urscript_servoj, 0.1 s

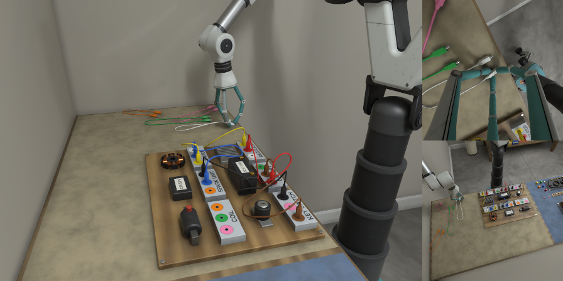R joints 60 111 -105 113 -95 55 78, 138 -514 3, -14 4 -99, -23 97 7, 15, tips 0 -12 200, 14 8 198, -11 7 200. Torso joints 465. Base. Camera 785 384 474, -48 -76 -44, -85 53 0
servoj([1.0557, 1.9305, -1.8310, 1.9690, -1.6521, 0.9533, 1.3659])
rq_move(233)
set_thumb([0.000, -0.012, 0.200])
set_index([0.014, 0.008, 0.198])
set_middle([-0.011, 0.007, 0.200])
set_torso([0.465])
set_base([0.000, 0.000, 0.0000])

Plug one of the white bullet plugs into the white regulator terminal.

servoj([1.0553, 1.9283, -1.8369, 1.9670, -1.6553, 0.9431, 1.3662])
rq_move(255)
set_thumb([0.000, -0.005, 0.198])
set_index([0.015, 0.008, 0.199])
set_middle([-0.007, 0.004, 0.199])
